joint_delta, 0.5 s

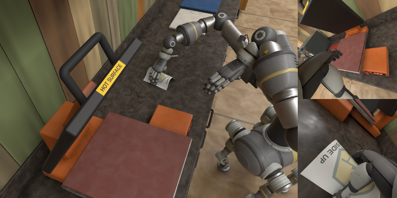R joints 79 103 -48 104 119 -48 -37, 604 -468 8, -1 -1 -100, 85 52 -1, 81, tips 12 -9 103, 17 90 101, 3 96 99, -10 97 98, -23 94 81. L joints 161 12 -64 102 88 -115 88, 573 -53 312, 0 0 -100, -100 0 0, 81, tips 13 31 89, 18 -110 89, 3 -111 91, -11 -111 87, -25 -104 71. Torso joints 80. Camera 1052 384 892, -27 -61 -74, -92 40 1

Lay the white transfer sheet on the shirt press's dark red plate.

R503499498498507501495468t501526503i500484506m500488506r500488504l500491506 L501499500498499500499500t500500500i500499500m500500500r500500500l500499499
